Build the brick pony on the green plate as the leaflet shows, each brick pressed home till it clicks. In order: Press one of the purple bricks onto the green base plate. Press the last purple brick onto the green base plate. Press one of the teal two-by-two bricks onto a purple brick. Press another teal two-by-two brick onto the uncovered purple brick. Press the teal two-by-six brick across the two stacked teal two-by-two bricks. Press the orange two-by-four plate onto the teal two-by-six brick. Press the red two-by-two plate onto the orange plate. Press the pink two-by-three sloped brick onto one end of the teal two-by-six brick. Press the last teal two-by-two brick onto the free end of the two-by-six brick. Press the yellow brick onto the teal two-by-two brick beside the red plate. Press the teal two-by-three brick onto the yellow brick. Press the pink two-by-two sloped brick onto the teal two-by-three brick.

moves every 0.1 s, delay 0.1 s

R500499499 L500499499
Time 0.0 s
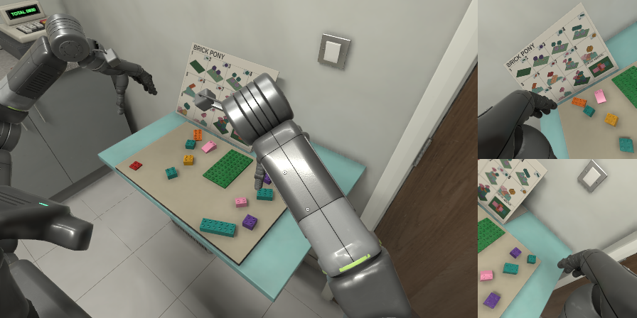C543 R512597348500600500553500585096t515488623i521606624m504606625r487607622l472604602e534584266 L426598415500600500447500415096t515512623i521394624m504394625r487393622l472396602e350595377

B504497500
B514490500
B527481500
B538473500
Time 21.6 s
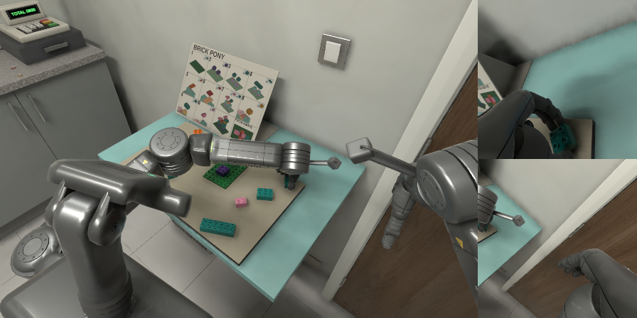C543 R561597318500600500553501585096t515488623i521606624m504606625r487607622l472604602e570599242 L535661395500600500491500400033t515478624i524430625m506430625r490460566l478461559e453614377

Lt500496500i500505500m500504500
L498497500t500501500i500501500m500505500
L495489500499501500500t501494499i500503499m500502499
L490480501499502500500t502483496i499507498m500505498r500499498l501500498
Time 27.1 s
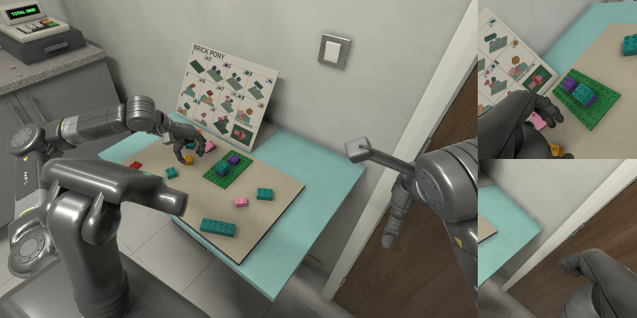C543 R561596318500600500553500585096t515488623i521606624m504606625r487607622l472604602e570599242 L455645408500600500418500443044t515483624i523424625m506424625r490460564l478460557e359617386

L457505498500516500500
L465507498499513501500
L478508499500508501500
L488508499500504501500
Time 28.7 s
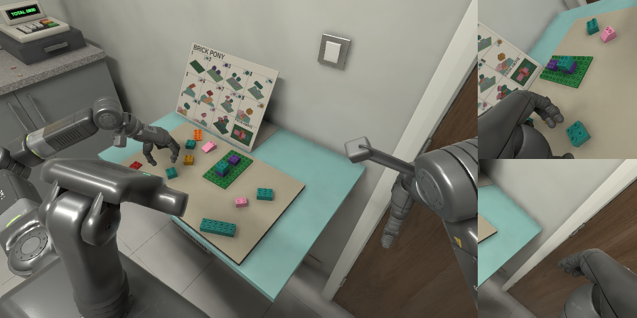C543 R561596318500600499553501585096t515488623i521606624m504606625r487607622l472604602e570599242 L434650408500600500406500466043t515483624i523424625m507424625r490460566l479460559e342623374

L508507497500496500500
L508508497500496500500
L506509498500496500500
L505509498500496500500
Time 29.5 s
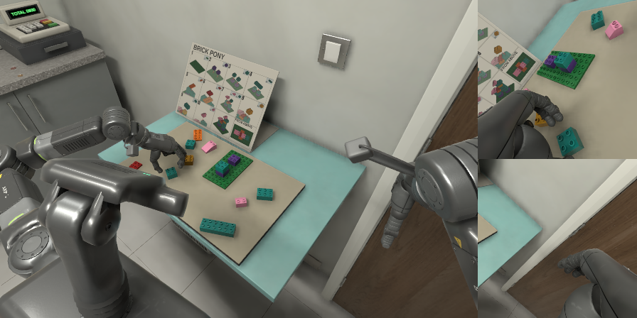C543 R561596318500600499553501585096t515488623i521606624m504606625r487607622l472604602e570599242 L439656407500600499409500458049t515485624i523421625m507421625r490460566l479460559e343624375

hold
hold
L500505500t500494500i500505500m500505500
L500511500
L500512499i500505500
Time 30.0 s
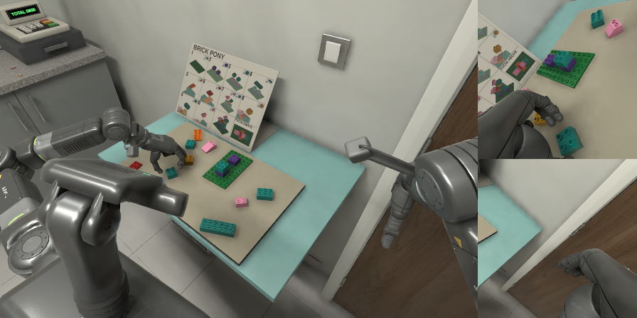C543 R561596318500600499553501585096t515488623i521606624m504606625r487607622l472604602e570599242 L439657407500600500409500458047t515484624i523422625m507422625r490460566l479460559e343624375

L500508499t500496500i500505500m500504500
L500504499t500496500i500505500m500504500
Li500505500m500504500
Lt500496500i500505500m500504500
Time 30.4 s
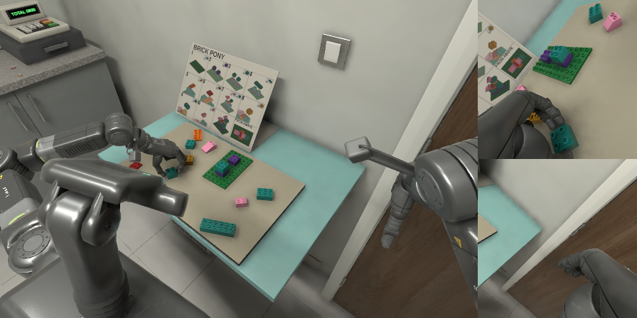C543 R561596318500600499553501585096t515488623i521606624m504606625r487607622l472604602e570599242 L439661407500600500409500458034t515478624i523429625m506428625r490460566l479460559e343625375

Lt500496500i500505500m500504500
Lt500501500i500501500m500504500
L500497499m500502501
L502488500500499500500t501489498i500506499m500503499r500500499
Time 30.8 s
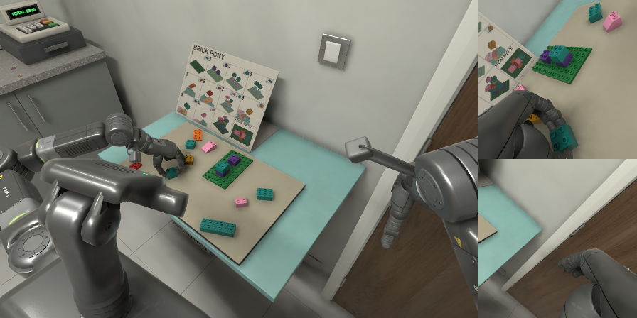C543 R561596318500600499553501585096t515488623i521606624m504606625r487607622l472604602e570599242 L439661407500600500409500458029t515476625i524432626m507432625r490460566l479460559e343625375

L506478501501498500500t502477494i499511497m499507497r500500497l500500498
L521472506501494500500t502471491i498515496m499511495e519489519
L537472511500490500500i498515495r500500497l501500497e534484530
L548476515500487500500t503473491i498516495m500512495r500500497
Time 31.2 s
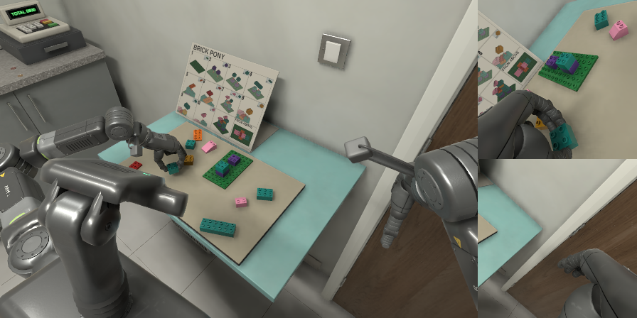C543 R561596318500600499553500585096t515488623i521606624m504606625r487607622l472604602e570599242 L442655408500600500411500455026t515474624i524433626m506433625r490460563l478460557e346623378

L551482515500485500500l501499498
L552487515501485500500r500500497l500500498
L553490515501485500500
L553494516501485500500r500499497l500500498e558485521
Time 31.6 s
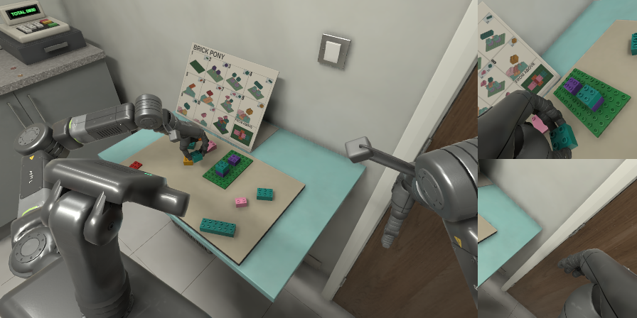C543 R561597318500600499553501585096t515488623i521606624m504606625r487607622l472604602e570599242 L463647413500600500421500439026t515474624i524434626m507433625r490460560l479460555e367617390

L552497516500485500500
L547503514500486500500
L540509511501488499500r500499498l500499498
L523515507501493500500
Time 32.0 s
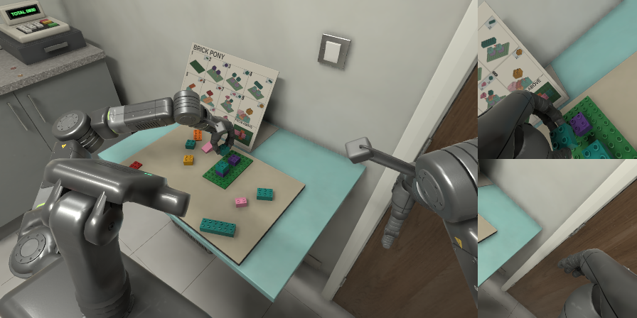C543 R561597318500600499553501585096t515488623i521606624m504606625r487607622l472604602e570599242 L484646418499600499435499424026t515474624i524434626m507433625r490459558l479460553e390612396

L508516503
L499511500t504473491r499499499l500499499
L498505499
hold
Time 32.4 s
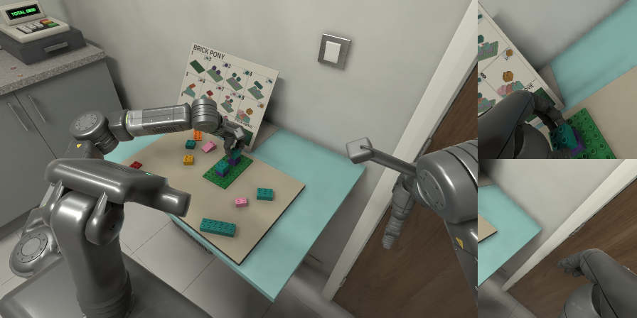C543 R561597318500600500553501585096t515488623i521606624m504606625r487607622l472604602e570599242 L491652420499600500440499420026t515474624i524434626m507433625r490458556l478459551e397614397

L499499500500500499500
hold
hold
hold
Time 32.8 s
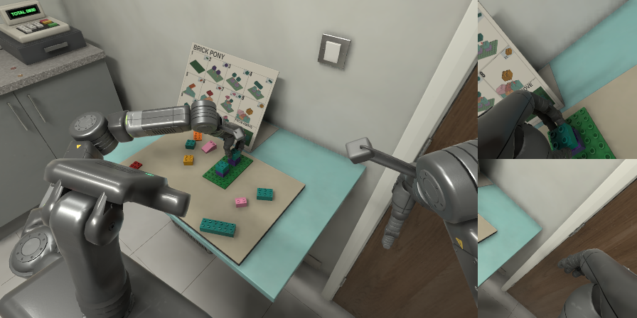C543 R561597318500600500553501585096t515488623i521606624m504606625r487607622l472604602e570599242 L491652420500600500440500420026t515474624i524434626m507433625r490457556l478458551e397614397

hold
hold
L498499500
hold
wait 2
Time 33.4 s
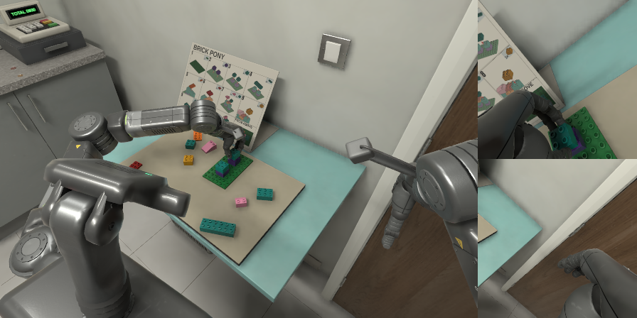C543 R561597318500600500553501585096t515488623i521606624m504606625r487607622l472604602e570599242 L491652420500600500440500420026t515474624i524434626m507433625r490457556l478458551e397614397

L499501499500498499500
L499502499
L499503499500498499500
L499502499
L499501499
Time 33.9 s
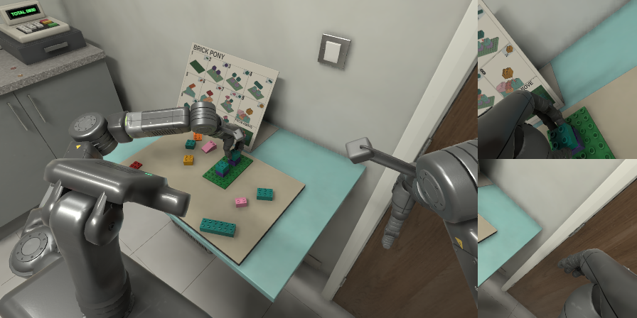C543 R561597318500600500553501585096t515488623i521606624m504606625r487607622l472604602e570599242 L491653420501600500442500418026t515474624i524434626m507433625r490457556l478458551e396615397

hold
L499499500
L499500501
L498500500
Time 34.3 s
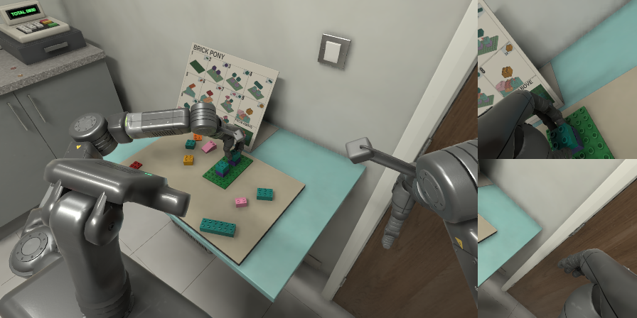C543 R561597318500600500553501585096t515488623i521606624m504606625r487607622l472604602e570599242 L491654420501600500442501418026t515474624i524434626m507433625r490457556l478458551e396615397

L498500498
hold
L499501499
L499504500
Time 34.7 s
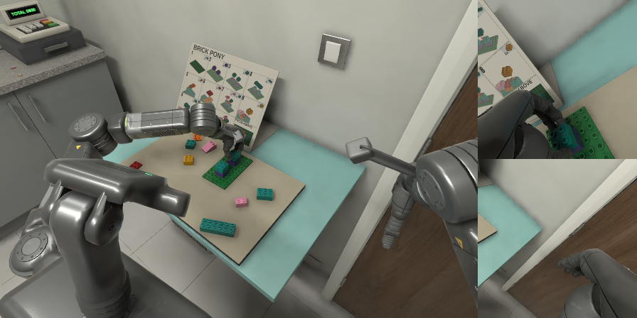C543 R561597318500600500553501585096t515488623i521606624m504606625r487607622l472604602e570599242 L490654420501600500442501418026t515474624i524434626m507433625r490457556l478458551e396615397

L499508500
L499511500e499501500
L499514500e501503501
hold
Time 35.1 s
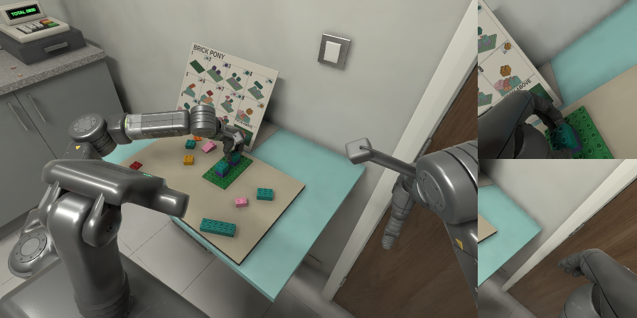C543 R561596318500600500553500585096t515488623i521606624m504606625r487607622l472604602e570599242 L491655420502600500442502418025t515474624i524434625m507433624r490457556l478458551e396616397

hold
hold
hold
L499505500t501486496i499507498m499506498
L499500500t500500501i500501500m500501500
